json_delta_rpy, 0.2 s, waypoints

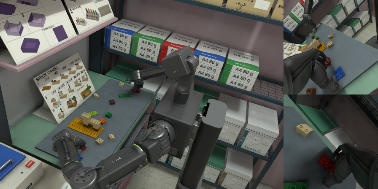R 446 -543 20, 0 0 -100, 19 -98 0, 26, tips 13 13 91, 13 66 91, 5 36 62, -8 34 56, -18 32 50. L 441 197 56, 0 0 -100, 1 100 0, 26, tips 13 -13 91, 13 -66 91, 5 -36 62, -9 -34 55, -17 -33 50. Base. Camera -49 920 1024, 24 -80 -56, -92 -38 14

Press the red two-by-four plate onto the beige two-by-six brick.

{"right": {"position": {"x": -1.0, "y": -0.2, "z": -10.9}, "rotation": {"roll": 0.0, "pitch": -0.1, "yaw": 0.0}, "thumb": {"thumb_x": 0.1, "thumb_y": -0.3, "thumb_z": 0.1}, "index": {"index_x": -0.2, "index_y": 0.3, "index_z": 0.0}, "middle": {"middle_x": -0.1, "middle_y": 0.1, "middle_z": 0.0}, "ring": {"ring_x": -0.1, "ring_y": 0.2, "ring_z": -0.6}, "little": {"little_x": 0.0, "little_y": 0.1, "little_z": -0.7}}, "left": {"position": {"x": -0.2, "y": 0.2, "z": 0.1}, "grip": 0.33, "thumb": {"thumb_x": 0.0, "thumb_y": -0.1, "thumb_z": 0.1}, "index": {"index_x": 0.1, "index_y": 0.1, "index_z": 0.0}, "middle": {"middle_x": 0.0, "middle_y": 0.0, "middle_z": -0.7}, "ring": {"ring_x": -0.1, "ring_y": 0.6, "ring_z": 0.0}, "little": {"little_x": -0.4, "little_y": 0.0, "little_z": 0.0}}, "base": {"forward": -0.1, "left": -0.1, "turn_left": 0.0}}
